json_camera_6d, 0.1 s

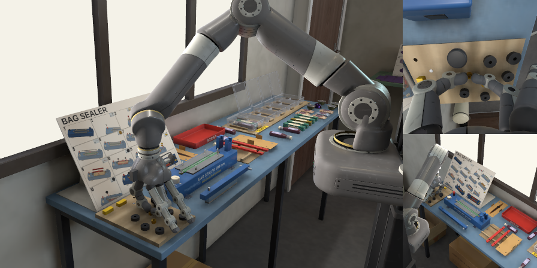R -145 226 1092, -1 95 32, 76 21 -61, 6, tips 0 -17 158, 30 125 157, 0 13 161, -30 125 157. Base. Camera 595, 3 -94 -34
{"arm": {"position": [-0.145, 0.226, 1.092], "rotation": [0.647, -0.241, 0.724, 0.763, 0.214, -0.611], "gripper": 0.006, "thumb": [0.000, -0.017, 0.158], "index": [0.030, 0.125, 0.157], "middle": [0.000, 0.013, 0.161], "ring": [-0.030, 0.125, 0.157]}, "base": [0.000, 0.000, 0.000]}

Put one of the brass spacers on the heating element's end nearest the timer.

{"arm": {"position": [-0.145, 0.226, 1.092], "rotation": [0.647, -0.241, 0.724, 0.763, 0.214, -0.611], "gripper": 0.000, "thumb": [0.000, -0.016, 0.157], "index": [0.030, 0.124, 0.157], "middle": [0.000, 0.010, 0.159], "ring": [-0.030, 0.124, 0.157]}, "base": [0.000, 0.000, 0.000]}
